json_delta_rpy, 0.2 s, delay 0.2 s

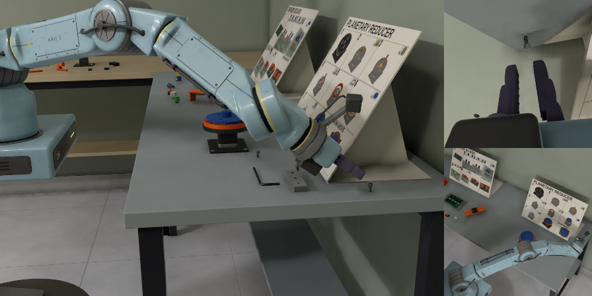R 758 -441 44, 81 2 -58, -3 100 0, 17. Camera 469 -1267 349, 8 95 -29, 100 -9 -2

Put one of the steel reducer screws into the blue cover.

{"arm": {"position": {"x": 12.5, "y": 6.2, "z": -11.0}}}
